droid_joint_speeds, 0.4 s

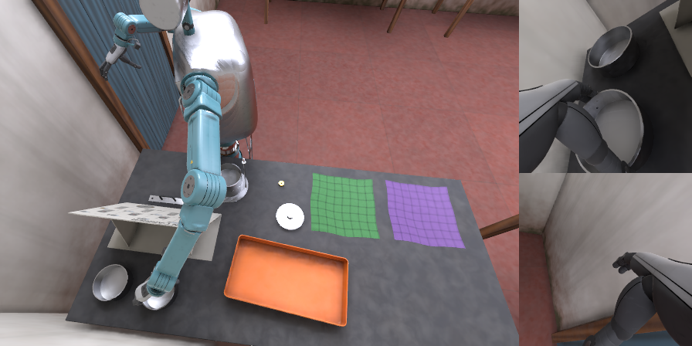R joints 30 62 -19 133 57 -81 28, 421 -269 220, 0 -1 -100, 94 35 0, 96, tips 15 -33 110, 21 125 110, 4 127 111. L joints 57 87 -99 60 150 -26 -54, 328 696 36, -11 -2 -99, -98 -18 11, 96, tips 16 18 120, 21 -111 120, 4 -109 124. Torso joints 342. Base. Camera 15 845 965, -13 -50 -86, -97 22 2

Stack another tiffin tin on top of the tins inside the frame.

[-0.01, 0.00, 0.00, 0.00, 0.00, 0.01, 0.00, 0.00, 0.000, 0.000, 0.000, 0.000, 0.000, 0.000, 0.000, 0.000, 0.000, 0.15, 0.23, 0.15, 0.25, -0.59, -0.13, 0.48, 0.00, 0.000, 0.000, 0.000, 0.000, 0.000, 0.000, 0.000, 0.000, 0.000, 0.000, 0.000, 0.000, 0.000]
